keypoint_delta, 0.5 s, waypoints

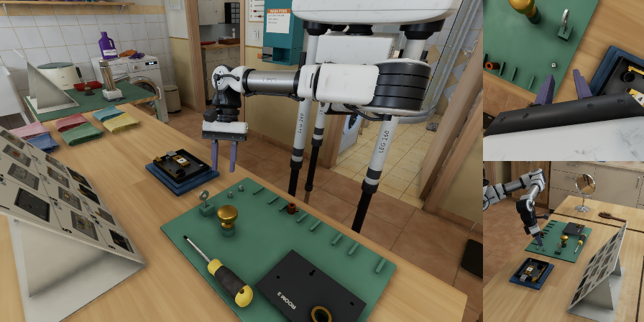R -51 352 542, -7 93 -37, -99 -1 17, 36. Base. Camera 435, 0 52 85, 100 1 0

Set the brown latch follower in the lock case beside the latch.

R594503445532494503531495468
